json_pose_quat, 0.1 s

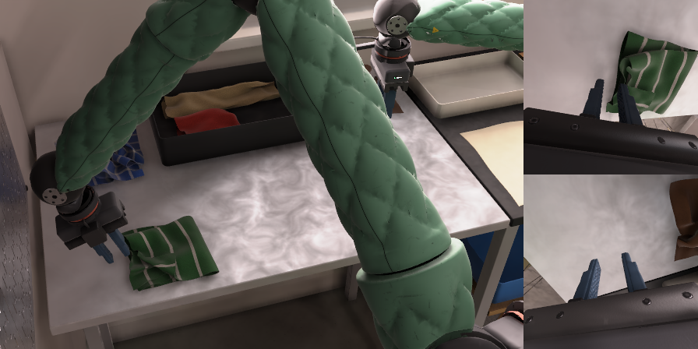R 746 166 143, -1 0 -100, 100 3 -1, 33. L 486 711 37, 7 -30 -95, 19 -93 31, 22. Camera -356 519 943, 75 -7 -66, -9 -100 0
{"right": {"position": [0.746, 0.166, 0.143], "rotation": [0.000, -0.695, -0.719, 0.003], "gripper": 0.033}, "left": {"position": [0.486, 0.711, 0.037], "rotation": [0.154, 0.983, 0.102, 0.019], "gripper": 0.022}}

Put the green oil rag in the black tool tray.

{"left": {"position": [0.486, 0.713, 0.052], "rotation": [0.114, 0.988, 0.102, 0.013]}}
